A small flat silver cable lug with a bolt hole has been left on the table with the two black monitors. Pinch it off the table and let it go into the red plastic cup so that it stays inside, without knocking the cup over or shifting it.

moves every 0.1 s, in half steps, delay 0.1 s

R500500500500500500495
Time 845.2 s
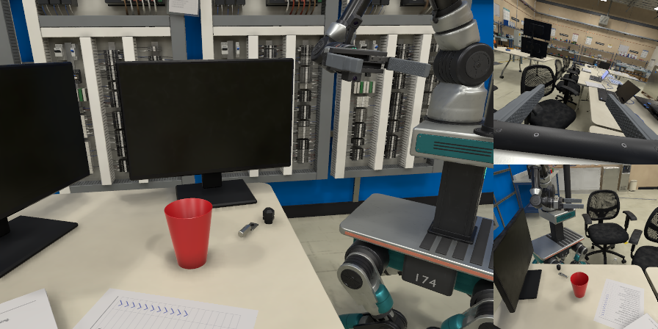C518 R566512411521507402403492479128e602437492

R489510496504504499500
R469528488507510497488
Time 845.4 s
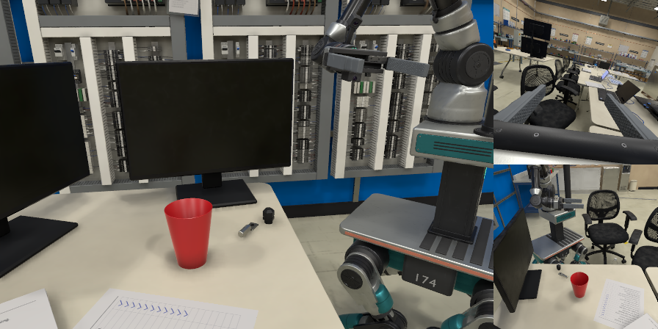C518 R566512411521507402403492479123e602437492

R441552481515520493500
R416576475521530492488
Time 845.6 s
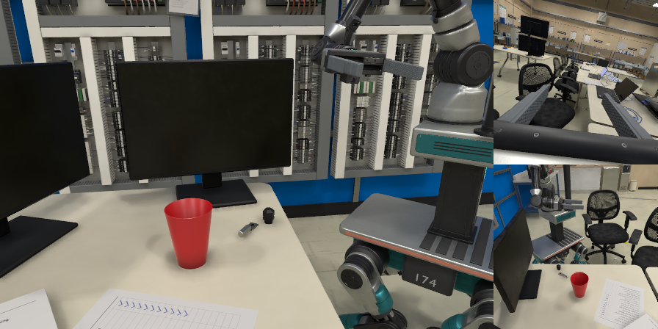C518 R562516409517510402402495483111e601438491

R402592476527536491500
R394602480529540490487
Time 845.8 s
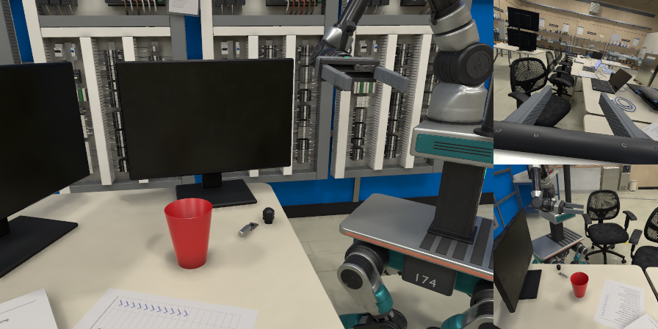C518 R556521407510515402401497489099e599439490

R392608488528540488500
R392610498528540488488
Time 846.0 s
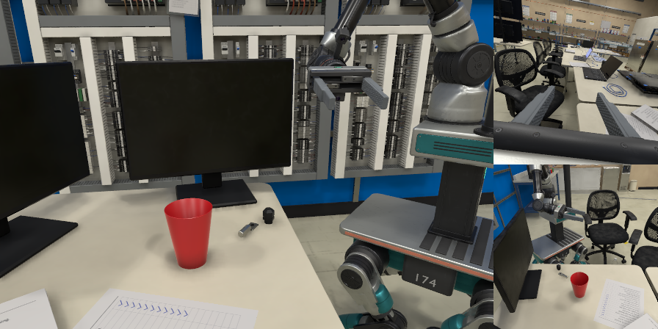C518 R548530406500522403400500500086e597441489

R394614508530542488500e468530472
R396614518531542490488e470530469
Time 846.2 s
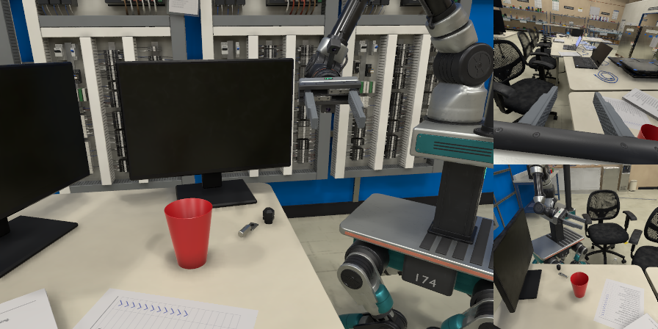C518 R539539405491530405401504511074e593444487

R402616529531542490500e470532469
R403618537531542490494e468536472
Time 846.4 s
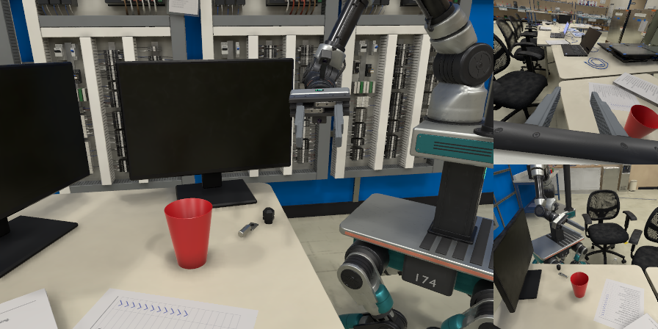C518 R530548407481538409403505522062e590446485

R407620548531542490500e466538472
R411620556530540488500e466540472
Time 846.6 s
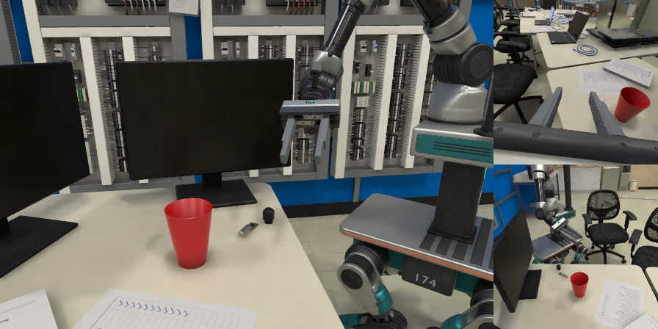C518 R523558410472546416406506534056e587449482

R416620563530540488500
R422618570531540490500
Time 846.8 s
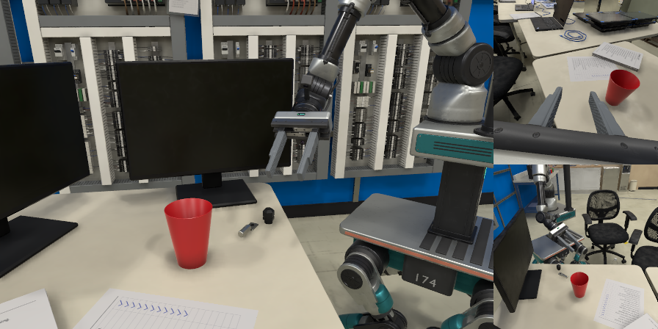C518 R515567414465554423411506544056e584453480

R432610570529538490500
R442598568525536491500
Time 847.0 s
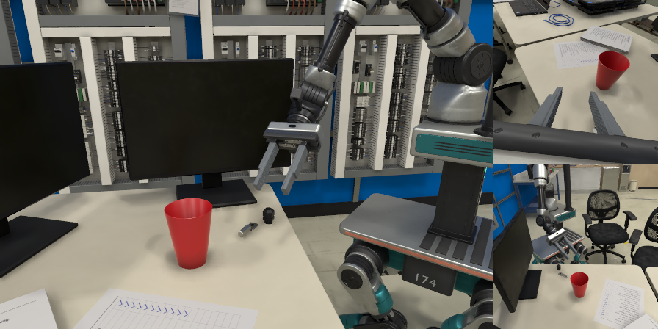C518 R509577420459561432416504554056e581456478

R453580562521530494500
R467562549517524495500
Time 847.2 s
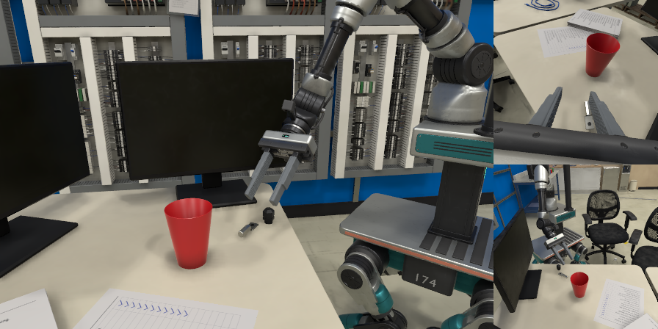C518 R504585425455566440422503562056e579460476

R478542533
R489522518506508499500
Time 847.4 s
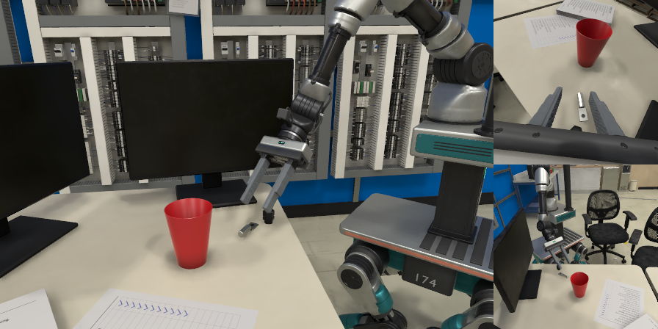C518 R501591430452570447427501568056e577463474

R496510509
R498502502502502500500
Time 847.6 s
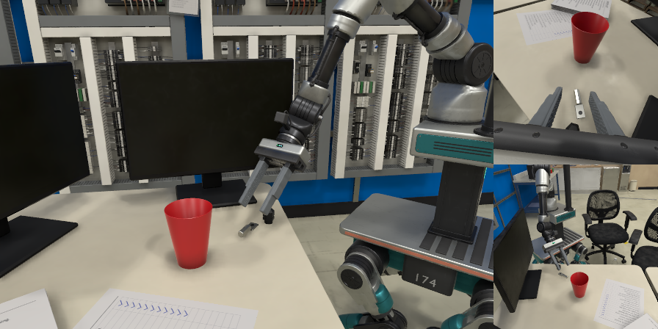C518 R501592431451570448427500569056e577464474

hold
hold
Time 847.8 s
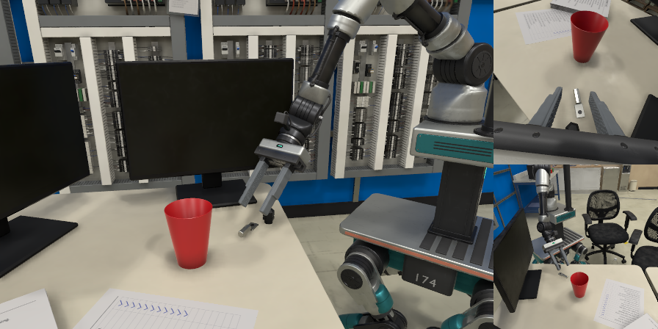C518 R501592431451571449428500569056e577464473

hold
R494512499
R487526496500500500488
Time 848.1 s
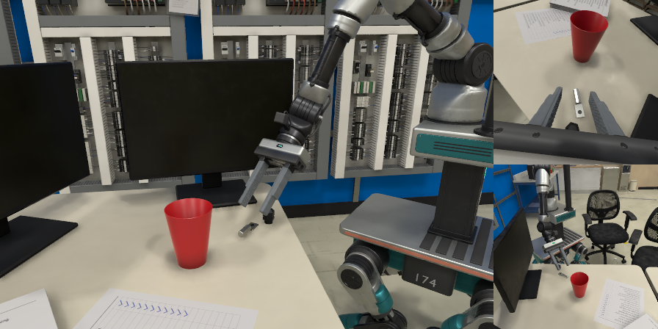C518 R501592431451571449428500569056e577464473

R479544496
R477552494500500500491
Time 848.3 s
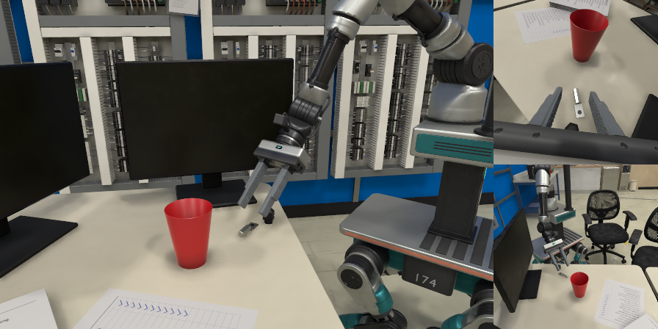C518 R500593431451571449428500569048e576465473

R481550496
R487542496
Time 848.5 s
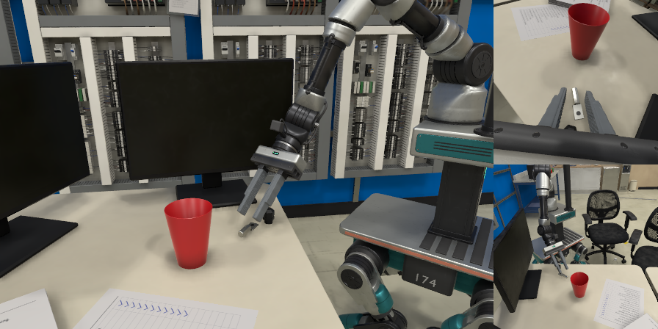C518 R498598430451571449428500569039e573469473

R491530498
R495520497
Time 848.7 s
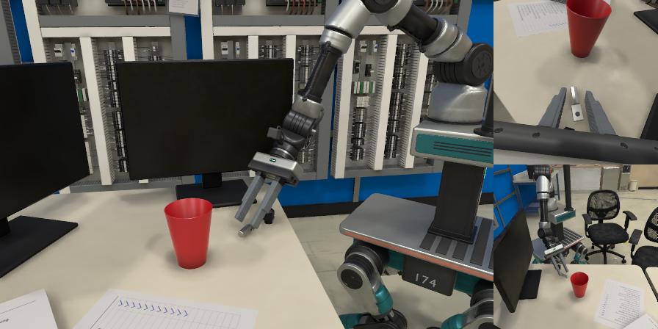C518 R496602430451571449428500569039e571474472

hold
R500506498500500500497
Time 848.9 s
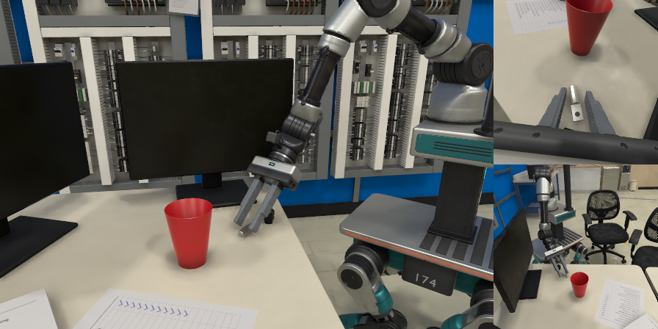C518 R496603430451571449428500569039e571475472

hold
hold
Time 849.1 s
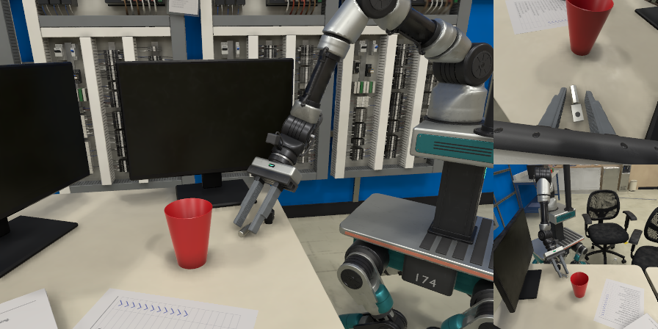C518 R496604429451571449428500569036e571475471

hold
R500500502500500500464
